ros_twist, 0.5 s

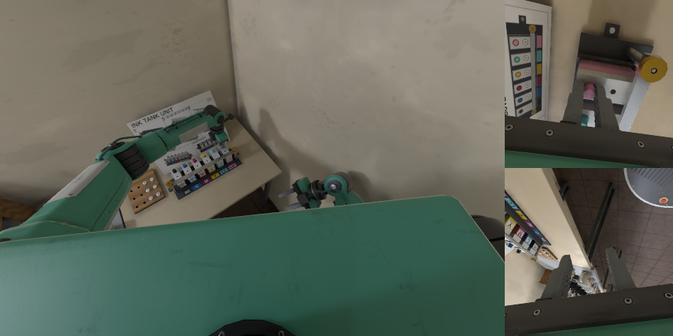R 314 -161 184, 4 67 -74, -82 -40 -41, 44. L 677 98 105, 0 0 -100, -88 -47 0, 14. Base. Head -6 61. Camera 117 -8 827, 49 -5 -87, -11 -99 0

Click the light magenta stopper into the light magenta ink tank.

right_twist: {linear: {x: 0.001, y: 0.000, z: 0.000}, angular: {x: 0.00, y: 0.00, z: 0.00}}
right_gripper: {position: 0.044}
left_twist: {linear: {x: 0.003, y: -0.002, z: 0.011}, angular: {x: 0.00, y: 0.00, z: 0.00}}
left_gripper: {position: 0.000}
cmd_vel: {linear: {x: 0.000, y: 0.000}, angular: {z: 0.000}}
head: {pan: 0.00, tilt: 0.00}
